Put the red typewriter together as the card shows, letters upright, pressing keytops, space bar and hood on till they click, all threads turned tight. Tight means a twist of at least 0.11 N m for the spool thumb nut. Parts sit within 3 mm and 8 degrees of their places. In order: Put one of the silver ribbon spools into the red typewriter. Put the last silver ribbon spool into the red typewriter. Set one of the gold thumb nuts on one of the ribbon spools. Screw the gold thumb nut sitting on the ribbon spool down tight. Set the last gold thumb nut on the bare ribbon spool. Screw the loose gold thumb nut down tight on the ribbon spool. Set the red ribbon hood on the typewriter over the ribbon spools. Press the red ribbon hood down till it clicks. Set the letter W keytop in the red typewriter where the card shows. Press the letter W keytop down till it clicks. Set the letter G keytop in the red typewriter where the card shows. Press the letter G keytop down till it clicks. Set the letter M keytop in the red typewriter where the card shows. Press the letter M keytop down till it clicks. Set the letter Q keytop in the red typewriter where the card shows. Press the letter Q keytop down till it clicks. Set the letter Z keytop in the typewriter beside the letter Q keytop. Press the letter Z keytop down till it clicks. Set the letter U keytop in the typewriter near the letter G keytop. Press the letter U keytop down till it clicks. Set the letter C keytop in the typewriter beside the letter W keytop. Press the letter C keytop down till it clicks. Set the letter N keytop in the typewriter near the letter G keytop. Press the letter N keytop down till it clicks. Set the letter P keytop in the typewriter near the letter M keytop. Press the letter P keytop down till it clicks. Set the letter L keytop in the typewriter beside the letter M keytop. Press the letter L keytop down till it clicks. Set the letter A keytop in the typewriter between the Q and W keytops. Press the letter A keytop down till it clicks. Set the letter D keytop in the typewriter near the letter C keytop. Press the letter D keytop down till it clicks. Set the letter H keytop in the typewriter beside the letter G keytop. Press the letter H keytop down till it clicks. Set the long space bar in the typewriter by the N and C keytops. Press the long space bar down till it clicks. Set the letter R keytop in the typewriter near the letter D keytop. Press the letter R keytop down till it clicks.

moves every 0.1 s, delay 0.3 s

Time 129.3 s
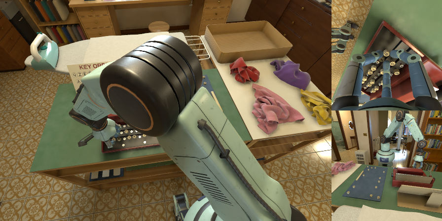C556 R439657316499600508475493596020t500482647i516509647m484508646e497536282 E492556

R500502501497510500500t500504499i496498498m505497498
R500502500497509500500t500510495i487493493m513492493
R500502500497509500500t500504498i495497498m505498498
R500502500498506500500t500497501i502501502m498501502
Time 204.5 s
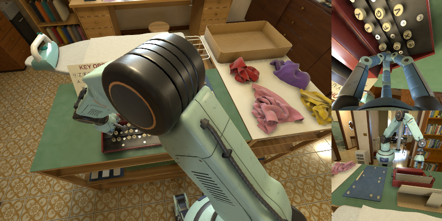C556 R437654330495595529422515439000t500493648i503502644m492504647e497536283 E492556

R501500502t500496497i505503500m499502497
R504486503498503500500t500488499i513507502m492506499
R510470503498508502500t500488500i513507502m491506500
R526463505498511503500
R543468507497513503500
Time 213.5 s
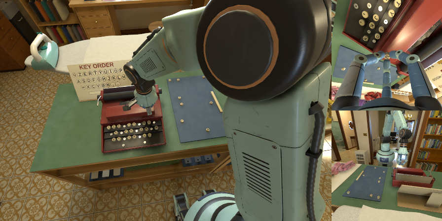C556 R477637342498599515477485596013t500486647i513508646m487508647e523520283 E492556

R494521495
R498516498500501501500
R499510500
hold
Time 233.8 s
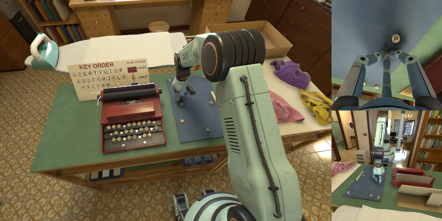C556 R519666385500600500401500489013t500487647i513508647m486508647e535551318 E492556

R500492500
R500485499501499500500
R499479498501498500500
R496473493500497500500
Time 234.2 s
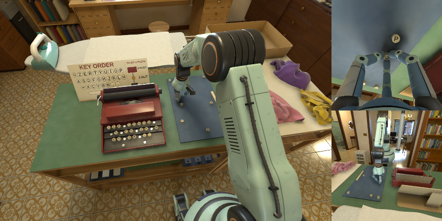C556 R519665385500600500401500489013t500487647i513507647m486508647e535550318 E492556

R493470486500495500500
R490471479500495500500
R487476474500495500500
R486482471500495500500
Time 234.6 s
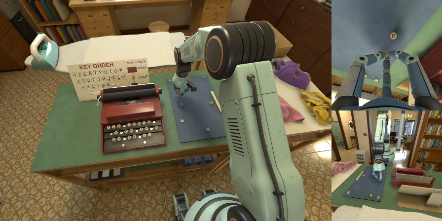C556 R518655383500600501401500485013t500487647i513507647m486508647e535542312 E492556

R484486468500494500500
R483489467500495500500
R482492466500495500500
R482495466500495500500
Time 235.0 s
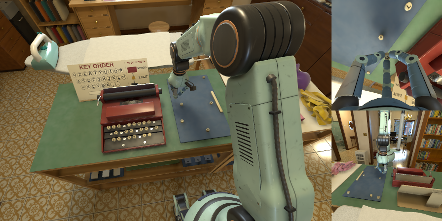C556 R512646371500600502403500477013t500487647i513507647m486508647e534531302 E492556

R481497466501495500500
R480498467500494500500
R480499467500494500500
R479500469500495500500
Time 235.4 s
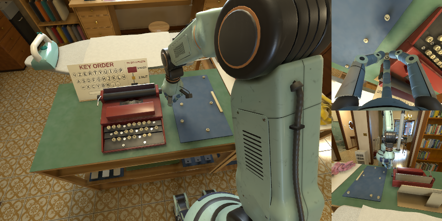C556 R504643356500600503405501470013t500487647i513507647m486508647e532523292 E492556

R477500469500495500500
R475500471500495500500
R474500471500495500500
R472500472500495500500
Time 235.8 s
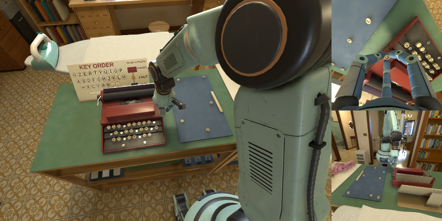C556 R495642341500600504408501462013t500487647i513507647m486508647e529520286 E492556

R470500475501495500500i498499499m503499499
R469500479501495500500
R467500482500495501500
R464500485500494501500
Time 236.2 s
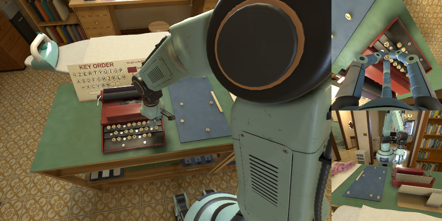C556 R483642329500600505411502455013t500487647i513507647m486508647e525518281 E492556

R463501488500494500500
R463502491500495500500
R463504494500495500500
R466510496501495500500
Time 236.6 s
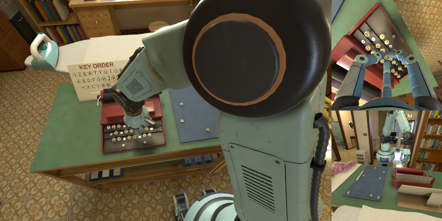C556 R468642321500600506415503447013t500487647i513507647m487508647e517520279 E492556

R471518498501495501500
R482522499500496501500
R492521500500497500500
R498516500501498500500
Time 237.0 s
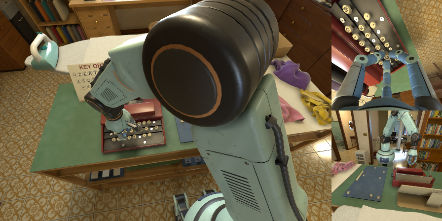C556 R453646318500600507419504441013t500487647i513507647m487508647e507527280 E492556

R500510500
R500504500
hold
hold
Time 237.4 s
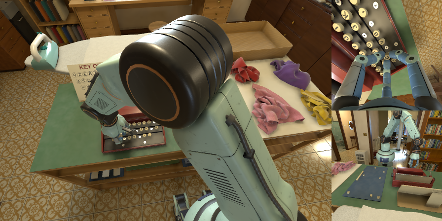C556 R449654318500600507422504438013t500487647i513507647m487508647e503531282 E492556

R502506500499498500500
R504510501498497500500
R504511501498498500500
R503509501498499500500
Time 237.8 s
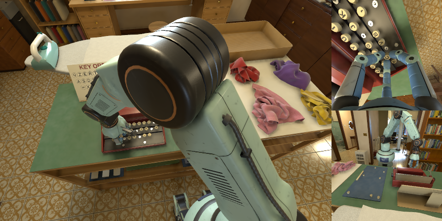C556 R449654318499600507422504438013t500487647i513507647m487508647e503531283 E492556

R502506501498499500500
R501504501499499500500
hold
hold
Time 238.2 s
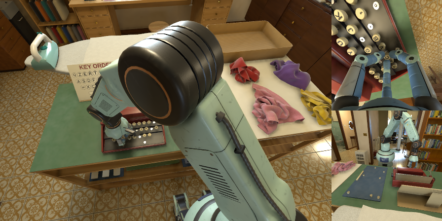C556 R451659318499600504424502435013t500487647i513507647m487508647e502533285 E492556

hold
hold
R500500499
hold
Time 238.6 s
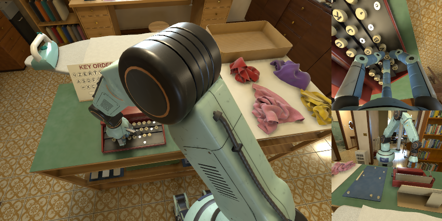C556 R451660319499600504424502435013t500487647i513507647m487508647e502534285 E492556

hold
Rt500501499i498499499m502500499
R500499500t500501500i499500500m501500500
Rt500499500i501501500m499501500
R500499500t500497500i503502500m497502500
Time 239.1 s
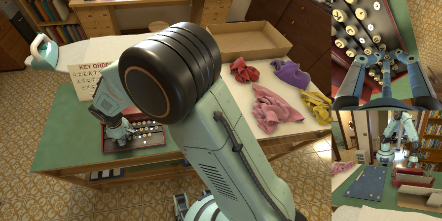C556 R451659318499600504424502435013t500487647i513508647m486507647e502534285 E492556

R500497500t500496500i503502500m497502500
R500495499501501500500i502501500
R500495499502502500500t500497500m499500500
R500496499502502500500t500499500m501500500
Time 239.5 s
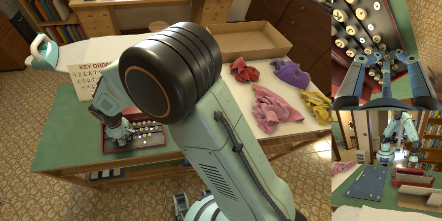C556 R451659318499600504424502435017t500485647i515509647m485508647e502533285 E492556

R499498499502502500500
hold
hold
hold
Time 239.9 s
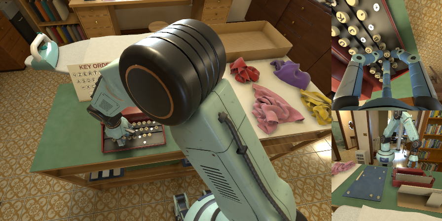C556 R451657318499600506423503437021t500482647i516509647m484509647e503532284 E492556

R500500501501500501500t500506500i495497500m505497500
R500500502503500501500
R500500502503500501500t500506500i495497500m505497500
R500501501503501500500t500506499i495497499m505497499
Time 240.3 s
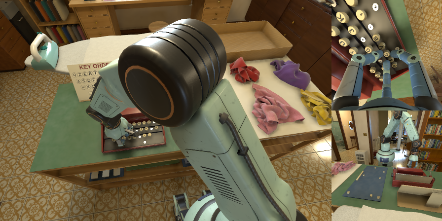C556 R451657318499600507422504437019t500483647i515509647m485509647e503532283 E492556

R499501502503500500500t500506500i495497500m505497500
R499501502503500501500t500506500i495497500m505497500
R500503501t500505500i495497500m505497500
R500506499t500503498i496497498m504498498
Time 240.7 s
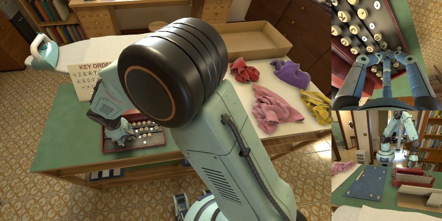C556 R451657319498599512422506438003t500491647i509505647m491505647e503531283 E492556

R500509499t500506497i494496496m507496496
R500512500i494497497
R500513501
R500515501t500508496i493496498m509495495
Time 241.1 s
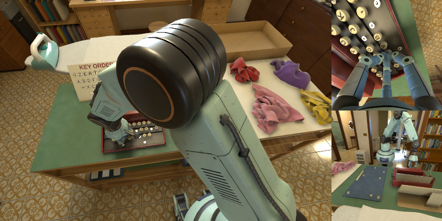C556 R450659319497599514422506438000t500493647i506503646m493504647e502532283 E492556

Rt500512494i489494495m514493492
Rt500514493i486492493m516491490
hold
hold
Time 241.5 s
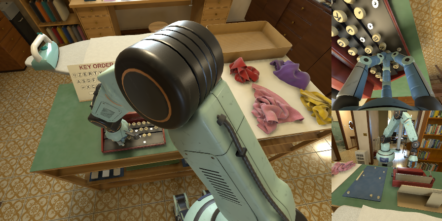C556 R450659319497599514422506438000t500493647i504502645m493503647e501532283 E492556

R500509501i488493493m516492490
R502502502t500507495i494496496m510495493
R508491502499502499500t500496498i505503500m498502498
R518480503499505500500t500488499i512506501m490506499
R536480505498508501500t500488500i512507502m490506500
R551489507498510501500i509505502
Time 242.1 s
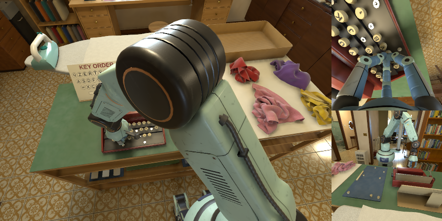C556 R452658319498599514421507439000t500492646i506503645m493504646e504531282 E492556

R558495508497511501500
R559498508497512500500
R560500508498512500500
R561500508498511500500
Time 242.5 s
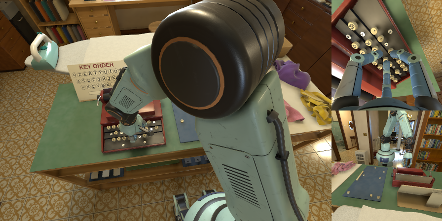C556 R472652322497599511413503451023t500480646i517510647m483509646e517522282 E492556

R562500508497511500500
R561500508497511500500
R561500508498511499500
R561500508498511499500
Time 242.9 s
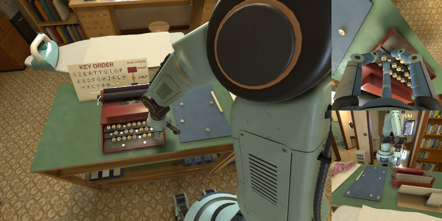C556 R499652326498600507406500467024t500480646i517510647m483510646e530518283 E492556

R560500508498511499500
R560500508498511499500
R560501508498511499500
R556504508497511499500
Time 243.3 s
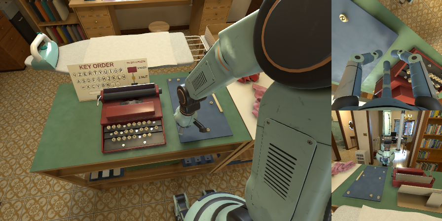C556 R525652330498600504401499483024t500480646i517510647m483510646e541516283 E492556

R543512507498509499500
R529519505499507499500
R514519502499505499500
R504514501
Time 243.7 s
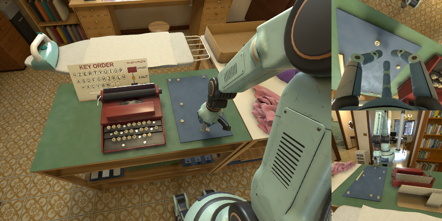C556 R549654333499600501400499499024t500480646i517510647m483510646e550517288 E492556

R500507500
hold
hold
hold
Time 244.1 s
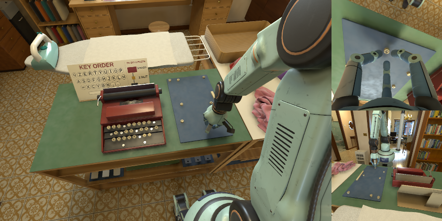C556 R553660334499600500400499503024t500480646i517510647m483510646e552521293 E492556

R500506500
R500511500
R500512501
R500510501
R500508500
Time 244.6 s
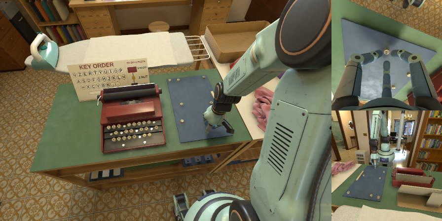C556 R553662334500600500400500503024t500480646i517510647m483510646e551522295 E492556

R500506500
hold
hold
hold
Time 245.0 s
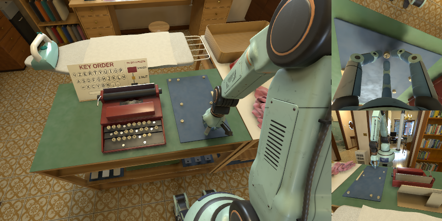C556 R553666334500600500400500503024t500480646i517510647m483510646e551525298 E492556

R500500499500499499500t500505500i496497500m504498500
hold
R499500500500500500500t500505500i495497500m504498500
Rt500505500i495498500m504498500
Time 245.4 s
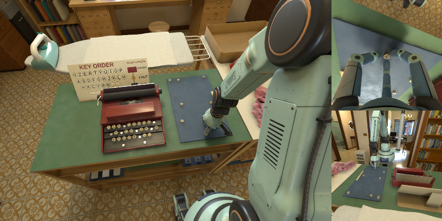C556 R553667334500600500400500502022t500481646i517509647m483509647e551525298 E492556

Rt500505500i495498500m504497500
Rt500501499i497499498m502499498
Ri498498498m502499498
hold
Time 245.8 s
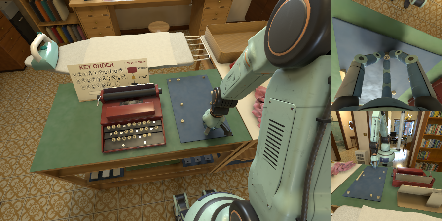C556 R553666334500600500400500502013t500486647i512507648m487508647e551525298 E492556

hold
Ri498499499
hold
R501497500
